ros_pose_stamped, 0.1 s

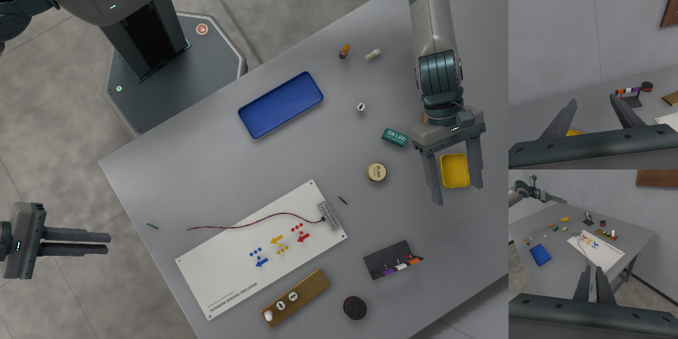R 501 -367 1025, 53 59 -62, 56 -78 -27, 13. L 855 278 992, 83 -22 -52, -26 -97 -1, 80. Base. Camera 653 -109 1892, -10 8 -99, 61 80 0
right_pose: {position: {x: 0.5010, y: -0.3667, z: 1.0249}, orientation: {x: -0.872, y: -0.220, z: -0.363, w: 0.244}}
right_gripper: {position: 0.0130}
left_pose: {position: {x: 0.8549, y: 0.2778, z: 0.9918}, orientation: {x: 0.863, y: -0.114, z: 0.488, w: 0.062}}
left_gripper: {position: 0.0803}
base: {forward: 0.0000, left: 0.0000, turn_left: 0.000}

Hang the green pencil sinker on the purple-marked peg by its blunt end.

right_pose: {position: {x: 0.5143, y: -0.3503, z: 1.0025}, orientation: {x: -0.906, y: -0.229, z: -0.292, w: 0.205}}
left_pose: {position: {x: 0.8521, y: 0.2918, z: 1.0036}, orientation: {x: 0.863, y: -0.114, z: 0.488, w: 0.062}}
base: {forward: 0.0001, left: 0.0001, turn_left: -0.001}
